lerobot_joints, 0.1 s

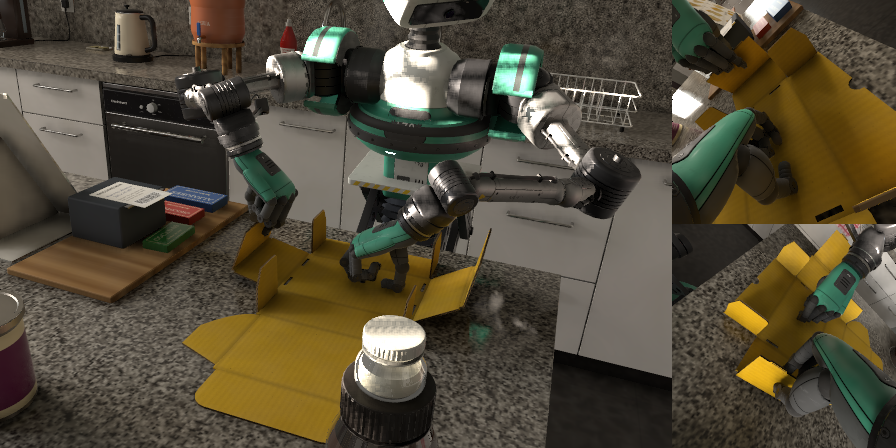R joints 87 41 -71 87 99 -84 -46, 523 -126 60, 1 -21 -98, -2 98 -21, 0, tips 15 36 121, 18 47 124, 6 45 63, -10 43 56, -22 41 51. L joints 74 38 -65 88 97 -71 -48, 522 67 -5, 2 0 -100, -2 100 0, 12, tips 16 -28 103, 18 -67 104, 6 -43 73, -9 -40 65, -22 -40 58. Torso joints 228. Base. Camera 1342 289 474, -86 -31 -40, -36 93 5
{"right_j1.pos": 87.4, "right_j2.pos": 40.7, "right_j3.pos": -70.7, "right_j4.pos": 87.0, "right_j5.pos": 99.1, "right_j6.pos": -84.1, "right_j7.pos": -46.1, "right_grip.pos": 0, "right_thumb_x.pos": 15.0, "right_thumb_y.pos": 36.1, "right_thumb_z.pos": 121.4, "right_index_x.pos": 17.6, "right_index_y.pos": 47.4, "right_index_z.pos": 124.0, "right_middle_x.pos": 6.3, "right_middle_y.pos": 45.3, "right_middle_z.pos": 63.0, "right_ring_x.pos": -9.9, "right_ring_y.pos": 43.2, "right_ring_z.pos": 55.8, "right_little_x.pos": -21.9, "right_little_y.pos": 41.3, "right_little_z.pos": 50.6, "left_j1.pos": 73.8, "left_j2.pos": 38.3, "left_j3.pos": -65.5, "left_j4.pos": 88.0, "left_j5.pos": 96.6, "left_j6.pos": -70.6, "left_j7.pos": -47.7, "left_grip.pos": 13, "left_thumb_x.pos": 15.8, "left_thumb_y.pos": -27.8, "left_thumb_z.pos": 103.5, "left_index_x.pos": 17.7, "left_index_y.pos": -67.1, "left_index_z.pos": 104.3, "left_middle_x.pos": 6.4, "left_middle_y.pos": -43.4, "left_middle_z.pos": 72.9, "left_ring_x.pos": -9.5, "left_ring_y.pos": -40.0, "left_ring_z.pos": 64.5, "left_little_x.pos": -21.7, "left_little_y.pos": -39.6, "left_little_z.pos": 58.4, "t1.pos": 228.2, "forward.pos": 0.0, "left.pos": 0.0, "turn_left.pos": 0.0}

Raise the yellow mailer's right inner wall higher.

{"right_j1.pos": 87.6, "right_j2.pos": 40.3, "right_j3.pos": -70.7, "right_j4.pos": 86.3, "right_j5.pos": 99.3, "right_j6.pos": -84.5, "right_j7.pos": -46.5, "right_grip.pos": 0, "right_thumb_x.pos": 17.0, "right_thumb_y.pos": 53.1, "right_thumb_z.pos": 114.9, "right_index_x.pos": 20.6, "right_index_y.pos": 29.9, "right_index_z.pos": 114.5, "right_middle_x.pos": 6.3, "right_middle_y.pos": 45.4, "right_middle_z.pos": 63.1, "right_ring_x.pos": -10.0, "right_ring_y.pos": 42.5, "right_ring_z.pos": 56.1, "right_little_x.pos": -21.3, "right_little_y.pos": 40.9, "right_little_z.pos": 50.9, "left_j1.pos": 73.1, "left_j2.pos": 38.0, "left_j3.pos": -66.2, "left_j4.pos": 87.0, "left_j5.pos": 96.1, "left_j6.pos": -70.4, "left_j7.pos": -48.5, "left_grip.pos": 18, "left_thumb_x.pos": 16.6, "left_thumb_y.pos": -23.7, "left_thumb_z.pos": 106.4, "left_index_x.pos": 16.7, "left_index_y.pos": -69.6, "left_index_z.pos": 107.2, "left_middle_x.pos": 6.4, "left_middle_y.pos": -43.5, "left_middle_z.pos": 72.9, "left_ring_x.pos": -9.5, "left_ring_y.pos": -39.9, "left_ring_z.pos": 64.5, "left_little_x.pos": -21.1, "left_little_y.pos": -39.7, "left_little_z.pos": 57.8, "t1.pos": 227.4, "forward.pos": 0.0, "left.pos": 0.1, "turn_left.pos": 0.0}
